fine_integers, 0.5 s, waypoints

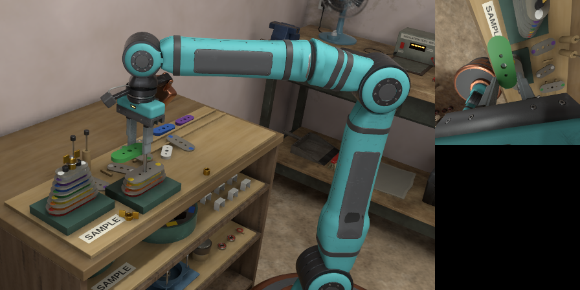R 437 388 179, 0 1 -100, 100 5 0, 38. Camera -362 1136 772, 53 -71 -47, -76 -64 10
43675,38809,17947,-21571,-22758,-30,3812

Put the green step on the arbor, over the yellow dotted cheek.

46149,31594,18805,-21088,-23279,17,2918
